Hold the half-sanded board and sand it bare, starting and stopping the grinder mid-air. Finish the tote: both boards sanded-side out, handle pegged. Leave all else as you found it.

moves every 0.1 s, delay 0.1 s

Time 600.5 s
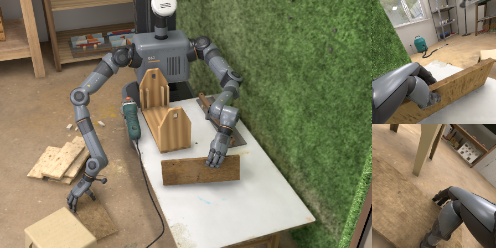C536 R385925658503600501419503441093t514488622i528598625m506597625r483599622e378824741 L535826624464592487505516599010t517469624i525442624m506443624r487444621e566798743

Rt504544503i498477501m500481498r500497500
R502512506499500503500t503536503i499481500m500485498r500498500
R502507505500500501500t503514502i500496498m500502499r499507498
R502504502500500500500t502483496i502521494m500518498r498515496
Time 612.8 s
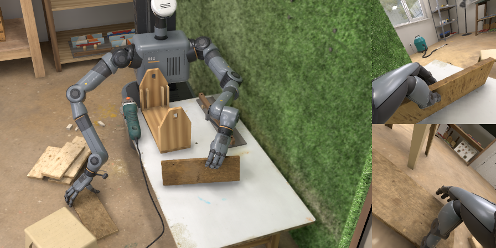C536 R385926666502600499418501443096t517470613i531623612m506624614r480624610e372822746 L535826624464592487505516599010t517469624i525442624m506443624r487444621e566799743

R516499472500497499500
R515500475500498499500
R514502478500499499500
R509505486
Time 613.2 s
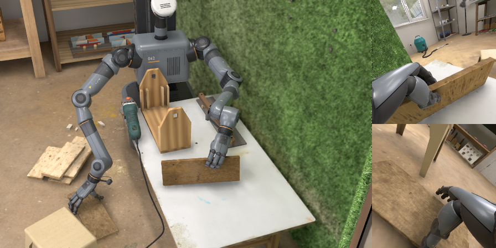C536 R392926655504600500420503440096t517470613i531623613m506624614r480624610e380825739 L535826624464593487505516599010t517469624i525442624m506443624r487444621e566798743

R504507494499499500500i500496502m500498501r500499501
R500507499t500507504i499493505m500493506r501493505
R499504501500500500500t500511506m500490507r501489508 L499499500
R499501501i499495503m500495503r501495504 L500499501
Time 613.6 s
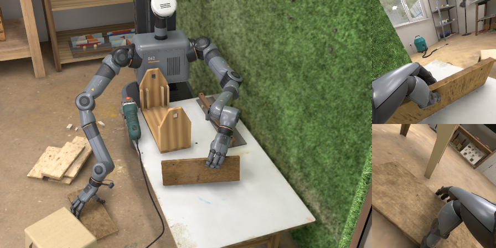C536 R394929652504600500421503439096t517472614i531619615m506620617r481621612e385828737 L535826624464592487505516599010t517469624i525442624m506443624r487444621e566798743

Rt500501501i500497501r501495503
Rt500502501i500495502r500496502 L501499500
R499501500m500499500
hold
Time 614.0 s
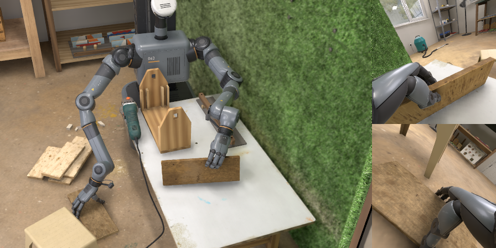C536 R394928652504600500420503439096t517472614i530618616m506617618r481613617e385828737 L535826624464592487505516599010t517469624i525442624m506443624r487444621e566799743

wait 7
Rt500504503m500501500
hold
hold
Rt500504502m500499500r500499501
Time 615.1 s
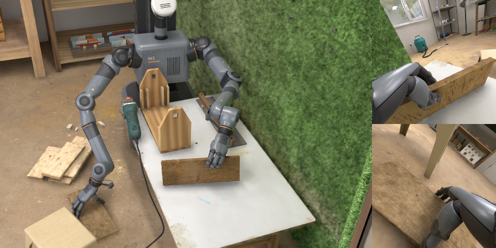C536 R393928652504600500420503439096t517473615i530617616m506617618r481613618e385828737 L535826624464592487505516599010t517469624i525442624m506443624r487444621e566799743

Rt499504502i500495502m500498501
Rt499505503i500494503
hold
Rt499506503i500494503m500498501r500497501
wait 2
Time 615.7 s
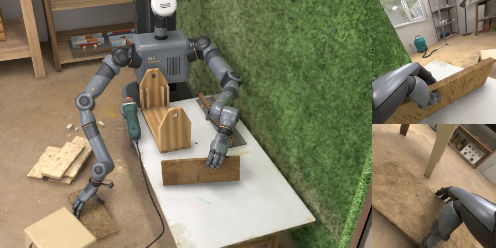C536 R394928652504600500420503439096t517474616i530618617m506616619r481613618e385828737 L535826624464592487505516599010t517469624i525442624m506443624r487444621e566799743

R500501501499500502500
R501500501498500503500
R501499501497500504500
R502498501497500504500t499507503i500493503
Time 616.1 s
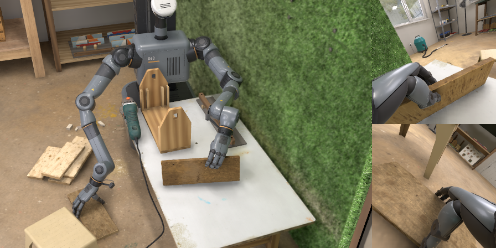C536 R394928652502600498420500440096t517473616i530617617m506616619r481612618e385828737 L535826624464592487505516599010t517469624i525442624m506443624r487444621e566799743

R502498501497500505500t499508503i500492503m500498500
R502498501497499505500t499509504i500492504m500497501r500497501
R502498502496499506500t499511505i500491504
R503497502496500507500t499512505i500490504m500496501r500496501
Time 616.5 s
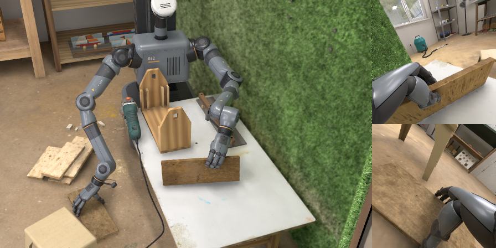C536 R394927652496600494421493439096t517474616i530616617m506615619r481612618e385828738 L535826624464592487505516599010t517469624i525442624m506443624r487444621e566799743

R502497502495500508500t500512505m500496501r500498501
R501496501495500509500i500497501m500497501
R501495502495500509500t501509503i500498501m500498501
R501495501495501508500t501509503i500497501m500498501r500499501e504501498 L499499500
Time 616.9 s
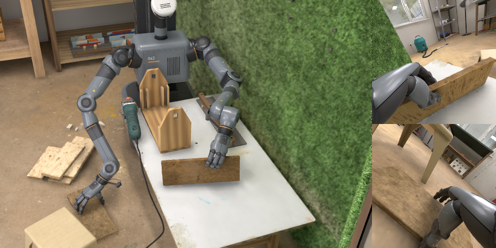C536 R395925653484598488422480440096t516483620i529607621m506611621r482610619e386830738 L535826624464592487505516599010t517469624i525442624m506443624r487444621e566799743

R501495502495500508500t501497498i501506498m500503500r500504498
R502495502494500509500t501495497
R503497502495500507500t501494497
R503499501498500503500
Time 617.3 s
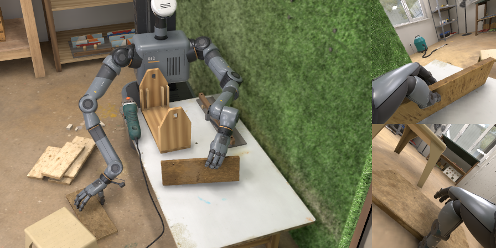C536 R396923654473594481425467442096t517482619i530611620m506613621r481613618e388831738 L535827624464592487505516599010t517469624i525442624m506443624r487444621e566799743

R502500500t500497499i500501500 L501498501
Lt504464483m500513493r499503499
L501499500
R500500500
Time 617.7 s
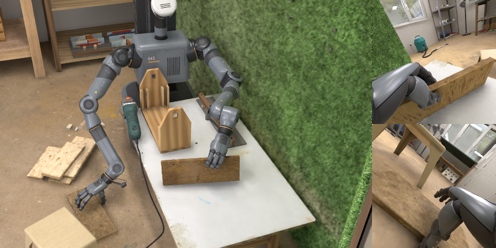C536 R396923654472594480426465443096t517480618i530613620m506613621r481613618e389832738 L535826624464592487505516599010t517469624i525442624m506443624r487444621e566799743

hold
Rt500500501i500498501m500499501r500498501
R500499500499500499500t500502501i500499501m500499500
Rt500510503i500495502m500497501r500495503
R500499499499501499500t500521505i499489504m500493502
R500499498t500526505i499485504m500492502r501495502
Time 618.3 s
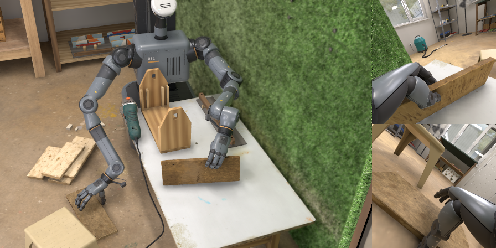C536 R396923654473594479425466443096t517482619i530611621m506612621r482611619e388832738 L535827624464592487505516599010t517469624i525442624m506443624r487444621e566799743

R500499498499500500500t500493498i500500501m500499501
R498498497i500502501m500499502r500496501
R499499498499501500500t500489497i500495501m500495501r501494500
R500500498t500506501i499489502m500491501
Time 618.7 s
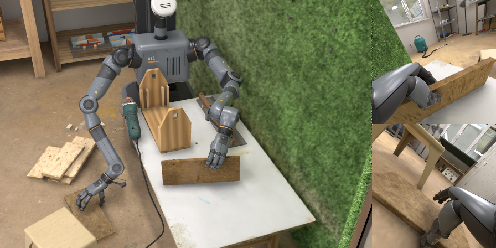C536 R396923653473594479425466443096t517488621i529605624m506608624r482606621e388832738 L535827624464592487505516599010t517469624i525442624m506443624r487444621e566799743

R500500498t500499500i500498500m500499500r500499500
R500499498t500502502i500502499m500497500r500498500
R500499498499500500500t500504502i500502499m500498500r500497500
R500500498t500509503i500498500m500495500r500495500
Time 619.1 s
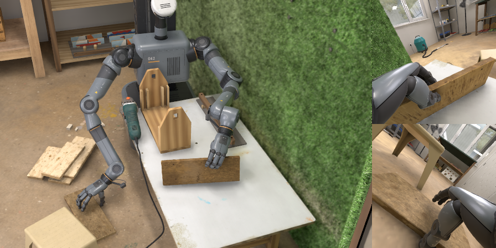C536 R396923652473594478424465444096t517486621i528599625m506602624r482602621e389832737 L535827624464592487505516599010t517469624i525442624m506443624r487444621e566799743

R499501498499501500500t500510502i500497500m500496500r500496500
R499501497t500508502i500496501m500499500r500495500
R499501497t501518502i499491501m500496500r501494500
R499501497t502527503i499487502m500494501
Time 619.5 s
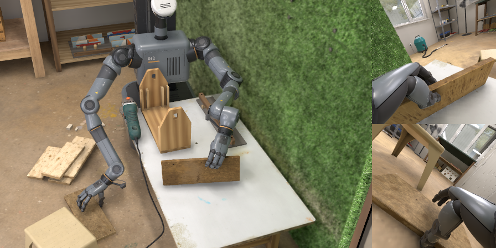C536 R396923651473594478424465445088t515492623i528596625m506597624r483596621e390832737 L535826624464592487505516599010t517469624i525442624m506443624r487444621e566799743

R498501497499501500500t503534502i499485501m500492501
R498501497t502533499i499486500m500493500
R499500498t501520499i500493500
R499500498t501514498i500496500
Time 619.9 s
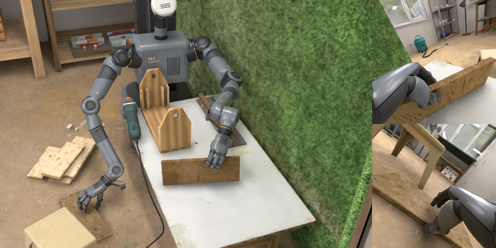C536 R396924650474594478423465446048t517520626i526580626m506590625r483592621e391833737 L535827624464592487505516599010t517469624i525442624m506443624r487444621e566799743

R499500498499501500500t500488499i500501499m500490500r501487500
R499500497t500489498i500496499m500485500r501485500
R499500497t500483498i500502499m500493500r501490500
R500501498t499495499i500500499m500497500r500495500
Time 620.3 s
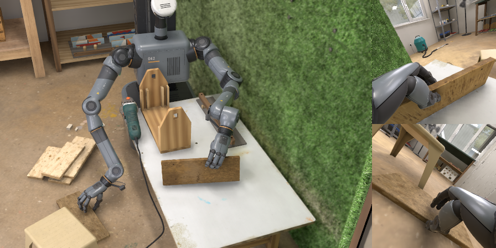C536 R395924649473594477423465447041t517520624i526576625m506580625r484582621e392833736 L535827624464592487505516599010t517469624i525442624m506443624r487444621e566799743

R500501498499500500500t500495500i501506500m500505500r500502500
R500501498t500501501i500502500m500501500r500501500
R500501498499501500500r500501500
R500501498t500503500i500498500m500498500r500498500
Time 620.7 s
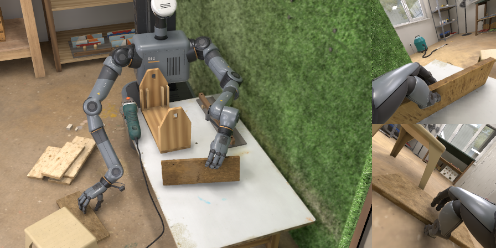C536 R395924648473593476423464447050t517513623i526579625m506579625r485579621e393834736 L535827624464592487505516599010t517469624i525442624m506443624r487444621e566799743

R499501498t500504500r500497500
R499501498t501510499i500494499m500497499
R499501498t502518497i499490498m500495498
Rt501518497i499490498m500494499r500499500
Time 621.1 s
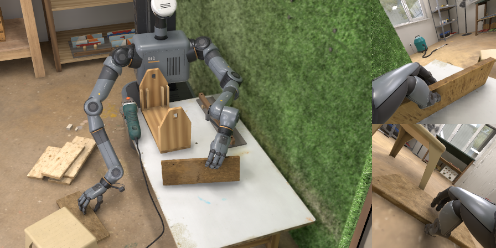C536 R395924647473593476422464448043t517517624i526577625m506577625r485577621e394834736 L535827624464592487505516599010t517469624i525442624m506443624r487444621e566799743

Rt500496501i500503501m500500501
Rt500490501
Rt500487501m500503501
Rt500496500i500501500m500501500r500499500
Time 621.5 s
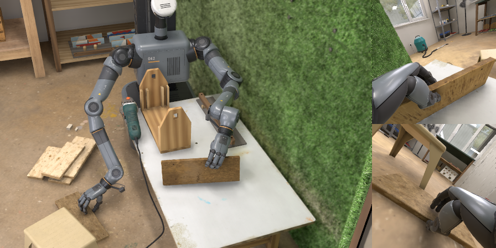C536 R395925647473593476422464448036t517521623i526574625m506575625r485576621e395834736 L535827624464592487505516599010t517469624i525442624m506443624r487444621e566799743

R501499499t500497500i500502500m500502500r500501500
R502499499500501500500
R503499498
R503499497r500501500
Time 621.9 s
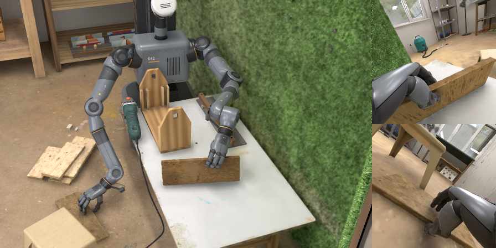C536 R395924647473593476422464449044t517516623i526577625m506577625r485577621e395834735 L535827624464592487505516599010t517469624i525442624m506443624r487444621e566799743

R505499491499503499500t500501500
R509500484498506499500t500501500
R513500479498507499500
R514500478498507499500
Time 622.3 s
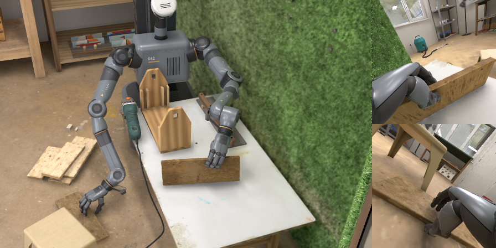C536 R398924643473593476419464453045t517516623i526577625m506577625r485577621e401836733 L535827624464592487505516599010t517469624i525442624m506443624r487444621e566799743

R509499486499505500500
R504499495499502500500
hold
hold
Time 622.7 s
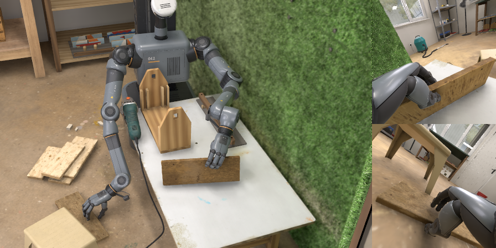C536 R402924637472593477416464459044t517517623i526577625m506577625r485578621e416837730 L535827624464592487505516599010t517469624i525442624m506443624r487444621e566799743

R498499499
R495499497
R495499497
R497499498
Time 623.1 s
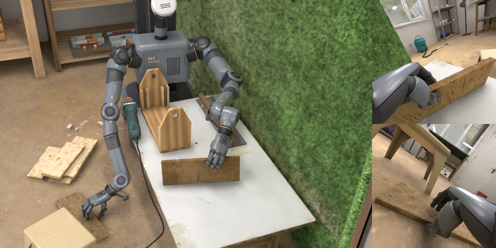C536 R401924636472593476416464459044t517517623i526577625m506577625r485578621e416837730 L535827624464592487505516599010t517469624i525442624m506443624r487444621e566799743

R497498498
R498497499
R498495499
R498493499
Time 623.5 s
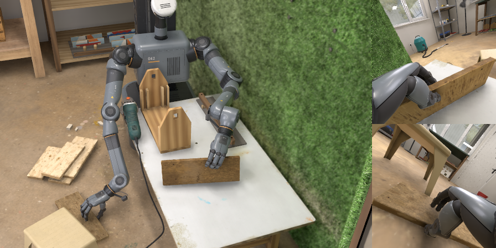C536 R400924636472593476416464459046t516514624i526577625m506577625r485578621e416837729 L535827624464592487505516599010t517469624i525442624m506443624r487444621e566799743

R497491499t501503500
R497490499499499499500
R497489498t501503500
R497488497498499499500t500501500
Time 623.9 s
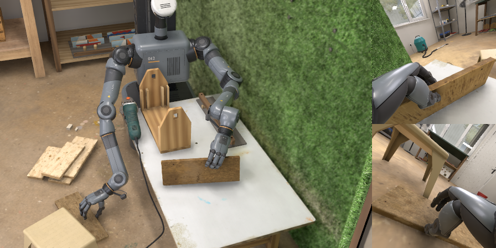C536 R399920635472593476416464459044t517516624i526577625m506577625r485578621e410836729 L535827624464592487505516599010t517469624i525442624m506443624r487444621e566799743

R496487498497499499500t500499500e482492499
R495486498497499499500
R494485497496498498500
R493485496496498497500
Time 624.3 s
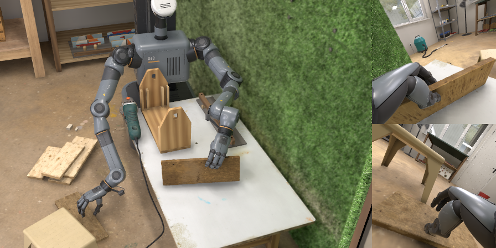C536 R397915634474592472416464459044t517516624i526577625m506577625r485578621e403832729 L535827624464592487505516599010t517469624i525442624m506443624r487444621e566799743

R491485496496498495500
R490485494496498494500
R488486494497498493500
R489487494498498493500
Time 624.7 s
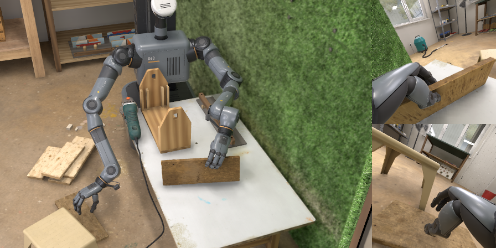C536 R393909632481592466415467459045t517516624i526577625m506577625r485578621e394829731 L535827624464592487505516599010t517469624i525442624m506443624r487444621e566799743

R488487494497498493500
R487489493497498494500
R486490492497499494500
R486490492497499493500
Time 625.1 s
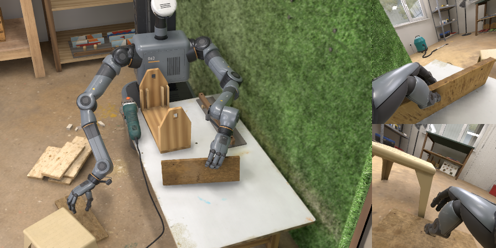C536 R389904629491592462413474458045t517516624i526577625m506577625r485578621e387825733 L535827624464592487505516599010t517469624i525442624m506443624r487444621e566799743

R485491492497499493500
R485492492497499493500
R485493492497499493500e493492500
R484494491497499494500
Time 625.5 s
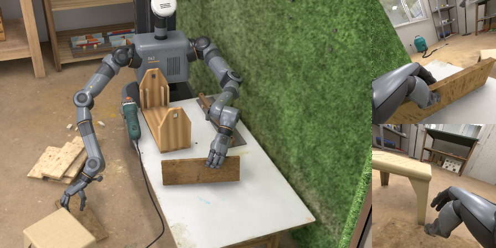C536 R383900625501591458412481457045t517516624i526577625m506577625r485578621e383823734 L535827624464592487505516599010t517469624i525442624m506443624r487444621e566799743

R484495490498499494500
R485497491499499494500
R486496491500500495500
R486497491500500496500
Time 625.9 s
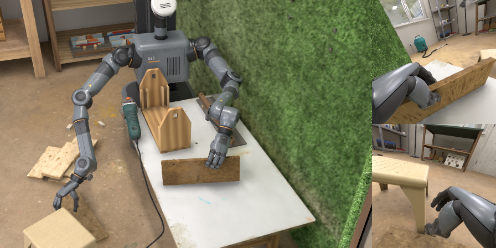C536 R377898621510589456411488456045t517516624i526577625m506577625r485578621e382820734 L535827624464592487505516599010t517469624i525442624m506443624r487444621e566799743

R488498492500500496500
R488499493500500496500
R491499494500500497500
R493500496500500498500
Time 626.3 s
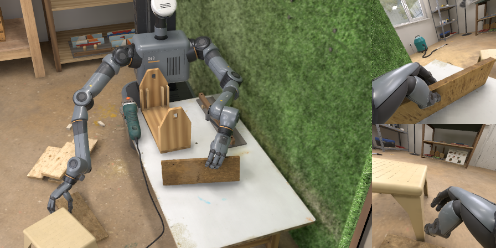C536 R371898617516588456410494456045t517516624i526577625m506577625r485578621e384820732 L535827624464592487505516599010t517469624i525442624m506443624r487444621e566799743

R495500497
hold
R499500499
hold
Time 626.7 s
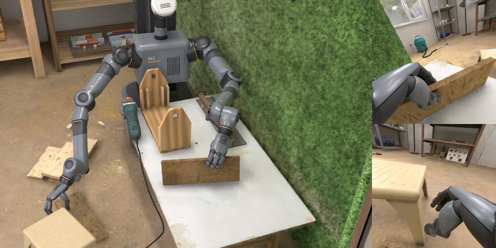C536 R369898616517588456410496456045t517516624i526577625m506577625r485578621e386821731 L535827624464592487505516599010t517469624i525442624m506443624r487444621e566799743

R500499500500500499500
R500499500
hold
R501500501t500498500i500502500m500503500r500502500
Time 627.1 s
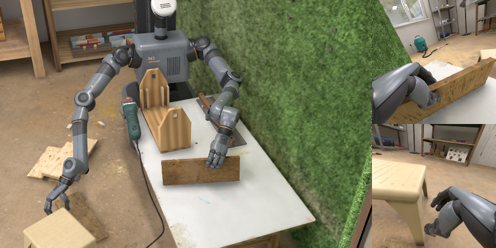C536 R369898616518588456410497456045t517516624i526577625m506577625r485578621e386821731 L535827624464592487505516599010t517469624i525442624m506443624r487444621e566799743

R502502503502499501500t500492500i501508500m500508500r499508500
R503505506503499502500t500487500i501513500m500513500r499513500
R504506507504499502500t500483500i502517500m500517500r499516500
R504507507504499502500t500483500i502518500m500518500r498517500
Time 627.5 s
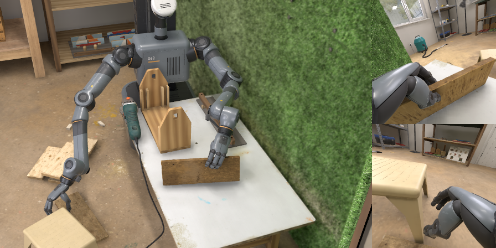C536 R370899617517589458411497455058t517510624i527584625m506584625r484585621e386821731 L535827624464592487505516599010t517469624i525442624m506443624r487444621e566799743

R505506506503499502500t500482498m500518499r499514500
R505507507503499502500t500482494i502516494m500518496r498517496
R504507507504499501500t500482492i502515492m500518492r498517493
R504506507504499501500t500482491i502516491m500513492r498517491
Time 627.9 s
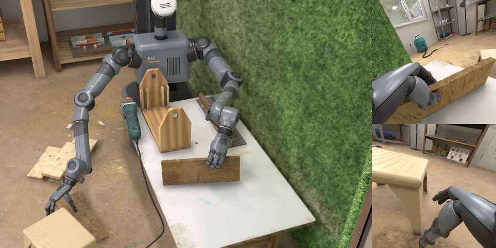C536 R372902620515592463411496454096t517488622i529604624m506607624r482604621e385821732 L535827624464592487505516599010t517469624i525442624m506443624r487444621e566799743

R505506507504499502500t500488495i501513492m500511493r499512493
R504506507504499502500
R505507507503499502500t500498499
R505507507503499502500i500501499
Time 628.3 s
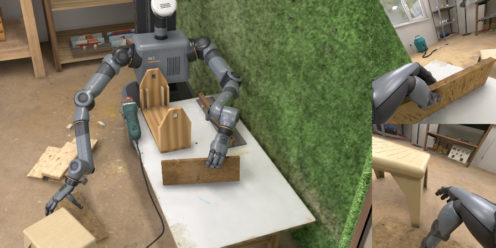C536 R373905623514594469412497453096t517475617i531621614m506622615r480622612e385821732 L535827624464592487505516599010t517469624i525442624m506443624r487444621e566799743

R505507507504498502500e499498499
R504506506504498501500
R504505506503499501500t500498498
R505506507504499502500
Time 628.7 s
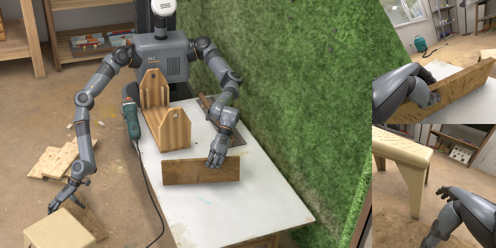C536 R375908627512596474413497450096t517472615i531622613m506623615r480622611e385821732 L535827624464592487505516599010t517469624i525442624m506443624r487444621e566799743

R505507508504499502500t500499499
R505507507504499502500
R505507507504499502500
R505506506503499501500
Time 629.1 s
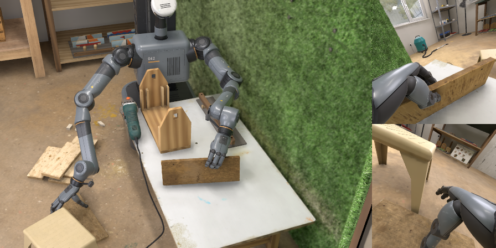C536 R377911630509597480414498449096t517470613i531622613m506623615r480622611e385822732 L535827624464592487505516599010t517469624i525442624m506443624r487444621e566799743

R505506507503499501500
R504507507504499502500
R505507507504499502500
R505507507503499502500
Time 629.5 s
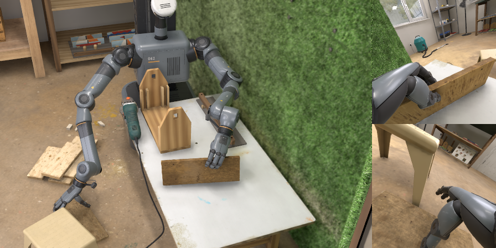C536 R379914633507599485415498448096t517470614i531622613m506623615r480622611e386823732 L535827624464592487505516599010t517469624i525442624m506443624r487444621e566799743

R505507507503499502500
R504506506504499502500
R504506506504499501500
R504507507504499501500
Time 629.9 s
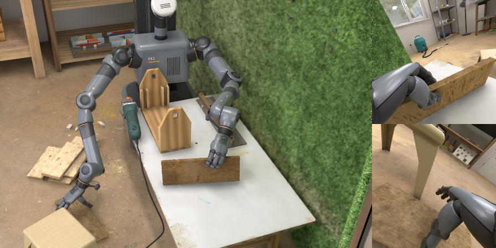C536 R381917636505599490416499446096t517470614i531622613m506623615r480622611e387824732 L535827624464592487505516599010t517469624i525442624m506443624r487444621e566799743

R504508507503499502500
R504508505503499502500
R503508504502499501500
R502508502
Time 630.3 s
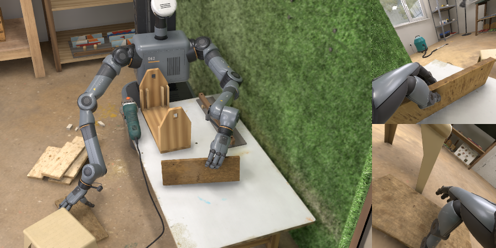C536 R383921639502600495417499445096t517470614i531622613m506623615r480622611e389825732 L535827624464592487505516599010t517469624i525442624m506443624r487444621e566799743

R501509501
R501509500
R499508500
R500508500
